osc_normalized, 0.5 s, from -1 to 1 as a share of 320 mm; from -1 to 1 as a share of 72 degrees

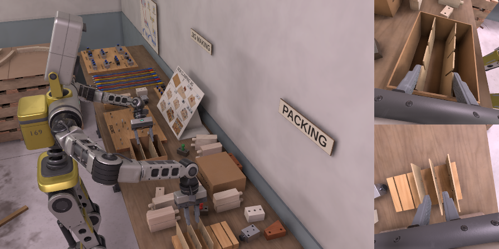R 434 -521 135, 1 -25 -97, -100 -3 0, 25. L 402 118 80, -1 -74 -67, -100 2 0, 63. Base. Camera 110 -1416 1136, 27 81 -53, 95 -32 0

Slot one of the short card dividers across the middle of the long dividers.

[0.002, -0.017, -0.068, 0.000, 0.000, 0.000, 0.55, 0.000, 0.000, 0.000, 0.000, 0.000, 0.000, -0.14, 0.000, 0.000, 0.000]
